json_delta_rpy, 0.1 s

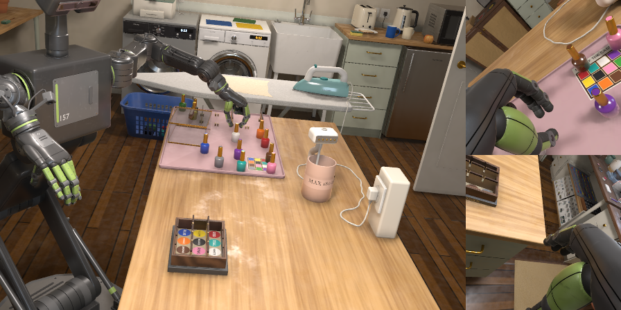R 385 -312 1058, 1 0 -100, 99 15 1, 96, tips 15 -12 123, 21 106 124, 4 106 125, -13 107 122, -28 104 102. L 299 575 954, 8 4 -100, -82 -57 -9, 21, tips 15 -29 124, 24 -65 125, 7 -65 125, -10 -41 66, -22 -39 60. Base. Camera 1207 -950 1626, -47 78 -41, 83 55 11

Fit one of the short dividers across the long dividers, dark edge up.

{"right": {"position": {"x": -0.4, "y": 0.0, "z": 0.2}}, "left": {"position": {"x": -12.6, "y": 19.4, "z": 0.3}}}
